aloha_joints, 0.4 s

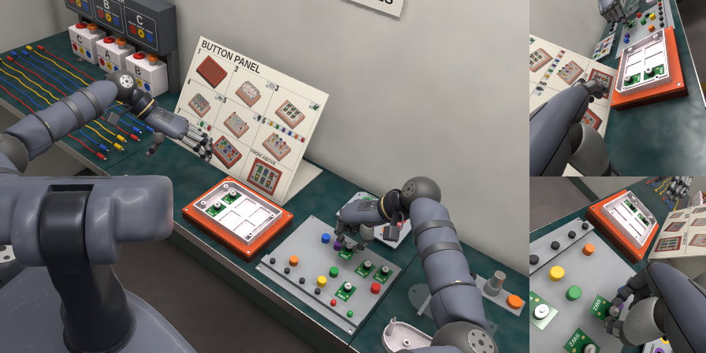R joints 79 34 -74 70 109 -76 -59, 602 -138 904, 0 -1 -100, -1 100 -1, 6, tips 15 31 124, 15 61 125, 7 44 69, -10 41 61, -22 40 55. L joints 79 57 -73 67 125 -75 -69, 595 329 932, 5 -17 -98, -28 94 -17, 96, tips 16 33 110, 21 -126 110, 4 -127 112, -12 -128 108, -30 -122 87. Torso joints 616. Camera -136 -293 1724, 67 34 -66, 51 -86 6
[1.374, 0.999, -1.273, 1.171, 2.177, -1.314, -1.202, 1.00, 0.016, 0.033, 0.110, 0.021, -0.126, 0.110, 0.004, -0.127, 0.112, -0.012, -0.128, 0.108, -0.030, -0.122, 0.087, 1.386, 0.601, -1.292, 1.221, 1.906, -1.330, -1.033, 0.07, 0.015, 0.031, 0.124, 0.015, 0.061, 0.125, 0.007, 0.044, 0.069, -0.010, 0.041, 0.061, -0.022, 0.040, 0.055, 0.616]

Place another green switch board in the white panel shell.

[1.373, 0.999, -1.273, 1.173, 2.177, -1.313, -1.202, 1.00, 0.016, 0.033, 0.110, 0.021, -0.126, 0.110, 0.004, -0.127, 0.112, -0.012, -0.128, 0.108, -0.030, -0.122, 0.087, 1.469, 0.455, -1.351, 1.245, 1.836, -1.258, -0.808, 0.00, 0.015, 0.035, 0.123, 0.015, 0.059, 0.124, 0.007, 0.044, 0.069, -0.010, 0.041, 0.061, -0.021, 0.040, 0.055, 0.617]
